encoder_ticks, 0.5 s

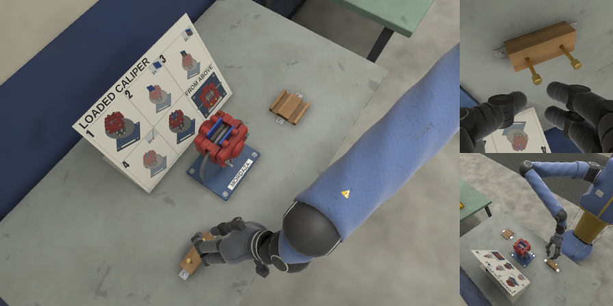R joints 100 32 -112 123 -52 -37 94, 755 2 125, 57 26 -78, 8 92 37, 20, tips 0 -22 176, 15 21 178, -15 21 178. Torso joints 662. Base. Camera 636 44 926, 27 -27 -92, -73 -68 -1
3183,2407,775,3442,1460,1631,3113,20,0,-22,176,15,21,178,-15,21,178,662,0,0,2048

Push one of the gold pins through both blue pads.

3157,2393,762,3410,1493,1619,3082,18,0,-20,176,15,19,178,-15,19,178,663,0,0,2048
